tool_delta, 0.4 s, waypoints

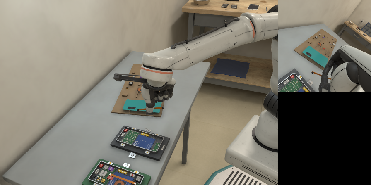R 8 590 736, -8 100 1, 14 0 99, 0, tips 25 57 154, 27 74 157, 9 62 99, -14 58 88, -31 56 79. Base. Camera 706, -3 57 82, 100 5 0

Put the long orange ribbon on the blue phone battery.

R486564474502500467500t500501500i500500499m500500500r500500500l501500500 B500500500
